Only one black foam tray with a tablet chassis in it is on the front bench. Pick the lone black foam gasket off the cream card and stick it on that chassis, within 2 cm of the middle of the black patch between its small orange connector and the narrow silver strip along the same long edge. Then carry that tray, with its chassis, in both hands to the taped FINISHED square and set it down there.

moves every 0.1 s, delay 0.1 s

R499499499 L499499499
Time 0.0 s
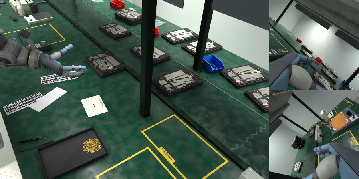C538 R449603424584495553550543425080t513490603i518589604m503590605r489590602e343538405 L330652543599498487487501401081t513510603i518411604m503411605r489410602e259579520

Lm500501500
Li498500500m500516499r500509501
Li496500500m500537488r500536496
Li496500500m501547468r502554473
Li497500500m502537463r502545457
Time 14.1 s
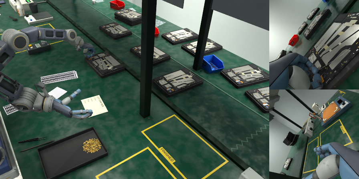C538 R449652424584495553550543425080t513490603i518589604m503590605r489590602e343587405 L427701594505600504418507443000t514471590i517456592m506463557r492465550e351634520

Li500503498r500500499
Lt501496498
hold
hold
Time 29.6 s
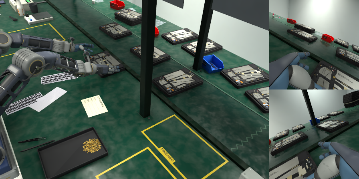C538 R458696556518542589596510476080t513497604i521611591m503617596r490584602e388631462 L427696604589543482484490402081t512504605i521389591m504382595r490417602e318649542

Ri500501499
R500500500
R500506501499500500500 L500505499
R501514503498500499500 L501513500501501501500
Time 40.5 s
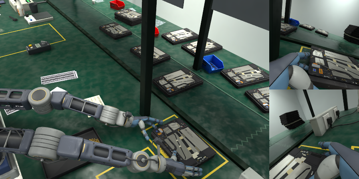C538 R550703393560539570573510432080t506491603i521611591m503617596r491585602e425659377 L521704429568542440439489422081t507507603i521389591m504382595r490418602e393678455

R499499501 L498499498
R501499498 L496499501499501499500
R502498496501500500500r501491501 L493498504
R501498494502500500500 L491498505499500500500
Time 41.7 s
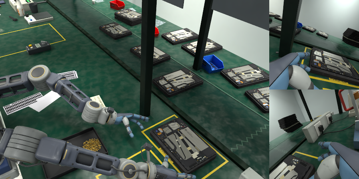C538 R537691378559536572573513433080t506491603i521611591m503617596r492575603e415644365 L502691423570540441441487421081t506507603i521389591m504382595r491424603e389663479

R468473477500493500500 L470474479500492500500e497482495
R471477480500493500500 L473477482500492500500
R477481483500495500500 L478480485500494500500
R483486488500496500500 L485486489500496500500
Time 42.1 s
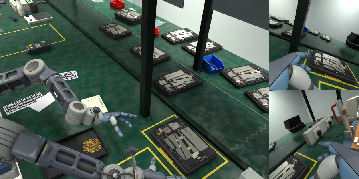C538 R524681369552536577579512440080t506491603i521611591m503617596r492575603e406632360 L490681415576540449450487414081t506507603i521389591m504382595r491424603e387654478

R490491493 L491492493
R495496497 L496496498500499500500
L498498500
hold
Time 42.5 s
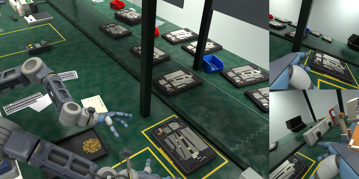C538 R521678366550536578581512442080t506491603i521611591m503617596r492575603e402628359 L487678413578540451452487413081t506507603i521389591m504382595r491424603e387651476

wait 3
R499498502 L499499501
L498499502
hold
hold
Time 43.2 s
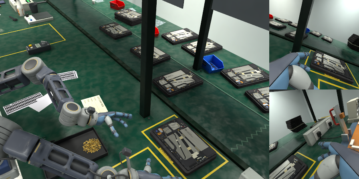C538 R521678367550536578581512443080t506491603i521611591m503617596r492575603e402628359 L487678413578540451452487413081t506507603i521389591m504382595r491424603e387651476

hold
hold
hold
hold
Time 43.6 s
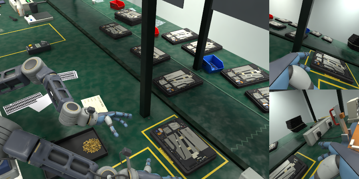C538 R521678367550536578581512443080t506491603i521611591m503617596r492575603e402628359 L487678413578540451452487413081t506507603i521389591m504382595r491424603e387651476

hold
hold
hold
hold
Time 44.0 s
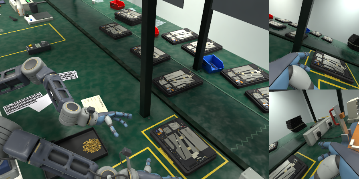C538 R521678367550536578581512442080t506491603i521611591m503617596r492575603e402628359 L487678413578540451452487413081t506507603i521389591m504382595r491424603e387651476

done
